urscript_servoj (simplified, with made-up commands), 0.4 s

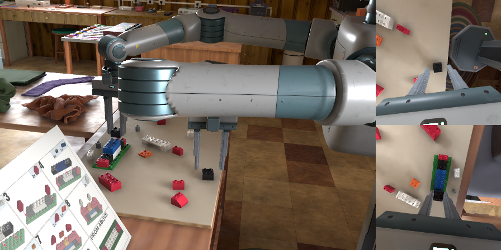R joints 94 5 -104 58 -80 81 -42, 736 -1 81, 0 0 -100, 100 7 0, 30. L joints 93 26 -102 131 85 -80 31, 420 73 56, 0 0 -100, -96 -27 0, 58. Torso joints 630. Base. Camera 254 974 580, 23 -89 -41, -96 -26 3
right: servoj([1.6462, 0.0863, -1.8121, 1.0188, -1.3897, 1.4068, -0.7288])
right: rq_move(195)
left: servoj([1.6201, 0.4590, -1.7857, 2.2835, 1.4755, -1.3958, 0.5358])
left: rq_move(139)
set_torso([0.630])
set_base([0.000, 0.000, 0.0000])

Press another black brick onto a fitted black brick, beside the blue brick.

right: servoj([1.6131, 0.0803, -1.8237, 1.0185, -1.4096, 1.3769, -0.7203])
right: rq_move(214)
set_base([0.000, 0.000, -0.0001])
